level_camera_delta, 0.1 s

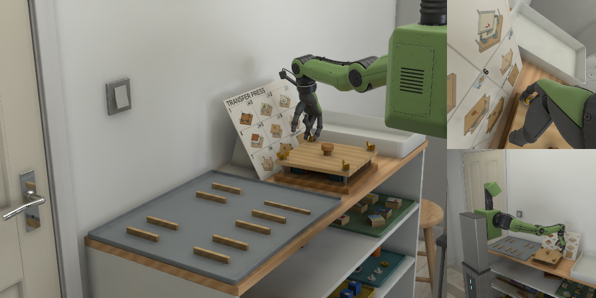R 241 654 2145, -34 86 -39, 63 51 59, 44, tips 15 8 124, 24 94 126, 6 40 64, -12 93 123. Base. Camera 766, -1 31 95, 100 2 0

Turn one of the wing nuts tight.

R499501500500501500502t500500500i493504499m500500500r502495499 B500500500
